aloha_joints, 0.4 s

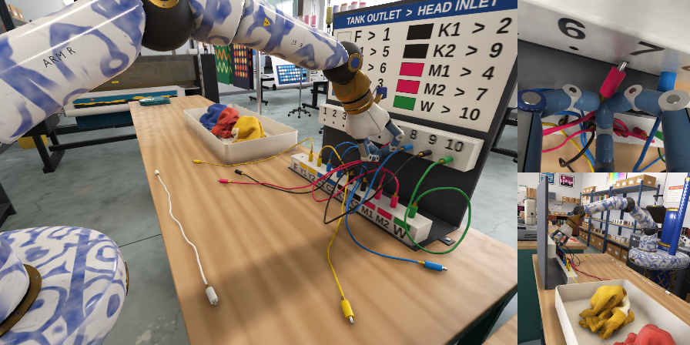R joints -15 58 -24 56 19 37 102, 807 27 953, 54 -8 -84, -25 -97 -7, 1, tips 0 -13 133, 10 5 132, -1 1 133. Torso joints 527. Base. Camera 289 -339 1190, 41 80 -44, 88 -47 -3
[-0.263, 1.005, -0.414, 0.970, 0.325, 0.652, 1.774, 0.01, 0.000, -0.013, 0.133, 0.010, 0.005, 0.132, -0.001, 0.001, 0.133, 0.527, 0.000, 0.000, 0.000]

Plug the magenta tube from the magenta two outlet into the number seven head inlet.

[-0.270, 0.894, -0.368, 1.210, 0.349, 0.362, 1.693, 0.00, 0.000, -0.007, 0.129, 0.003, 0.001, 0.127, 0.007, -0.004, 0.126, 0.528, 0.000, 0.000, 0.000]
